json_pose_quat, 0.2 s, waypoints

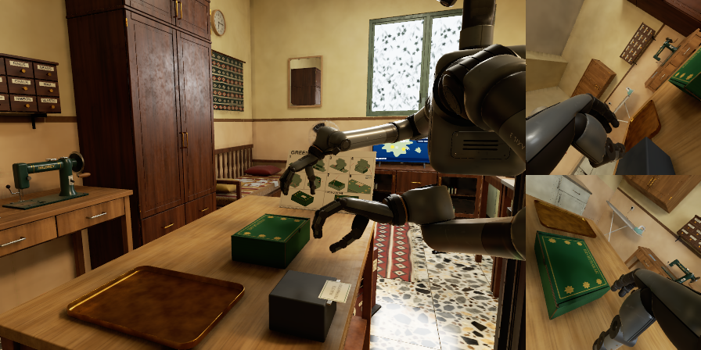R 533 -217 158, 5 2 -100, 82 56 5, 85, tips 17 -4 124, 28 98 125, 6 98 125, -17 98 121. L 317 229 155, 56 37 -74, -76 -12 -64, 28, tips 17 -24 124, 26 -69 124, 6 -70 124, -15 -69 121. Camera 149 899 400, 42 -89 -15, -91 -42 -1
{"right": {"position": [0.533, -0.217, 0.158], "rotation": [0.016, 0.466, 0.884, 0.021], "gripper": 0.085, "thumb": [0.017, -0.004, 0.124], "index": [0.028, 0.098, 0.125], "middle": [0.006, 0.098, 0.125], "ring": [-0.017, 0.098, 0.121]}, "left": {"position": [0.317, 0.229, 0.155], "rotation": [0.340, -0.740, 0.568, -0.119], "gripper": 0.028, "thumb": [0.017, -0.024, 0.124], "index": [0.026, -0.069, 0.124], "middle": [0.006, -0.070, 0.124], "ring": [-0.015, -0.069, 0.121]}}

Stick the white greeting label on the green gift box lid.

{"right": {"position": [0.529, -0.259, 0.163], "rotation": [0.005, 0.408, 0.913, 0.014], "thumb": [0.016, -0.004, 0.124], "index": [0.028, 0.097, 0.125]}, "left": {"position": [0.268, 0.248, 0.142], "rotation": [0.309, -0.749, 0.557, -0.185], "index": [0.025, -0.069, 0.124], "ring": [-0.014, -0.069, 0.121]}}
